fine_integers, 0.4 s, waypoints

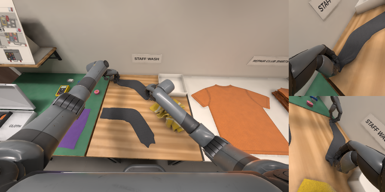R 595 -40 815, 4 3 -100, 84 54 4, 0, tips 19 46 118, 25 61 122, 6 63 122, -14 65 121. L 750 233 814, 4 -2 -100, -80 60 -4, 0, tips 18 -46 117, 25 -60 122, 6 -64 122, -14 -65 121. Base. Head 0 53. Camera 123 0 1435, 61 0 -79, 0 -100 0
59502,-3988,81473,14909,27420,615,0,1858,4600,11775,2483,6097,12247,560,6264,12216,-1416,6473,12106,74961,23326,81444,-14020,27846,-536,0,1803,-4614,11738,2474,-5986,12201,560,-6388,12207,-1415,-6458,12097,0,0,0,5,9201

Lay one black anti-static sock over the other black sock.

59846,-3814,81376,14953,27418,606,0,2058,6090,11104,2379,4570,11781,560,5414,12049,-1389,5867,12110,75343,23159,81385,-14028,27863,-517,0,2010,-6086,11091,2370,-4566,11759,560,-5636,12066,-1406,-5958,12097,3,0,-1,8,9201
